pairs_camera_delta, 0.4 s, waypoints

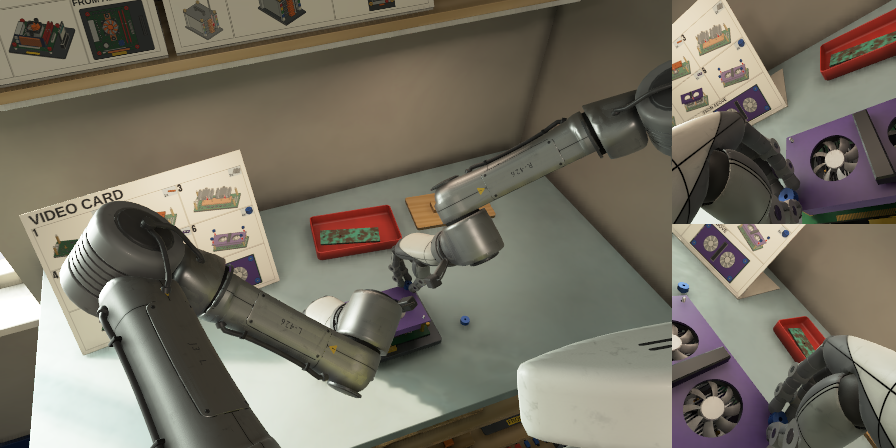R 146 118 1036, 3 70 71, -65 -53 55, 7, tips 17 40 133, 25 64 135, 6 63 134, -11 43 66. L -3 214 950, 2 70 71, 65 53 -55, 8, tips 17 -39 133, 26 -63 134, 7 -64 135, -11 -44 65. Base. Camera 1734, -3 -70 -72

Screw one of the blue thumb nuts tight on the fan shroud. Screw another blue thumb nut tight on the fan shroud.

R: position x=-3 y=+0 z=+0 rotation rx=+1.8 ry=+38.2 rz=+38.3 grip=-7 thumb thumb_x=+0 thumb_y=+13 thumb_z=-5 index index_x=-1 index_y=-6 index_z=-2 middle middle_x=+0 middle_y=-5 middle_z=-2 ring ring_x=+0 ring_y=+2 ring_z=-4 | L: position x=-2 y=+1 z=-1 rotation rx=+1.6 ry=+38.1 rz=+38.0 grip=-8 thumb thumb_x=+1 thumb_y=-22 thumb_z=-9 index index_x=-2 index_y=+8 index_z=-3 middle middle_x=-1 middle_y=+12 middle_z=-5 ring ring_x=+0 ring_y=-1 ring_z=-4 | base forward=+0 left=+0 turn_left=+0.0
